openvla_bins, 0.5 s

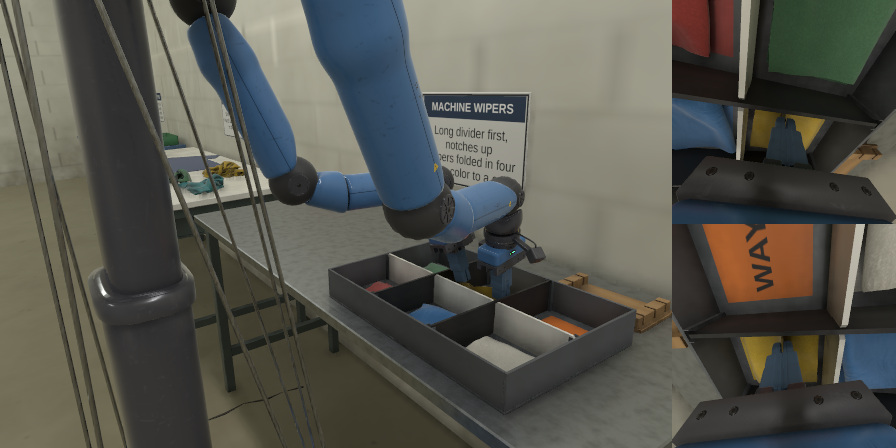R 348 145 1029, 13 89 43, -79 36 -50, 3. L 286 117 1107, 30 93 19, 79 -36 50, 2. Base. Camera 512, -5 -96 -29

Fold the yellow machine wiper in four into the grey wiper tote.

126 137 129 126 128 130 0 126 137 130 125 128 130 0 128 128 128
